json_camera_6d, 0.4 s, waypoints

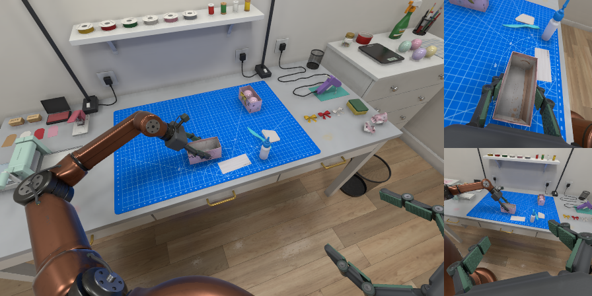R 246 133 372, -41 -29 87, 77 -62 15, 138. L -80 3 864, 63 31 71, 29 75 -59, 65. Camera 1488, 0 -62 -79
{"right": {"position": [0.246, 0.133, 0.372], "rotation": [-0.494, -0.729, -0.474, 0.769, -0.621, 0.154], "gripper": 0.138}, "left": {"position": [-0.080, 0.003, 0.864], "rotation": [0.722, -0.578, -0.381, 0.292, 0.753, -0.590], "gripper": 0.065}}

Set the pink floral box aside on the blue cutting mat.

{"right": {"position": [0.246, 0.133, 0.372], "rotation": [-0.494, -0.729, -0.474, 0.769, -0.621, 0.153], "gripper": 0.138}, "left": {"position": [-0.093, -0.016, 0.839], "rotation": [0.722, -0.578, -0.381, 0.291, 0.753, -0.590], "gripper": 0.062}}
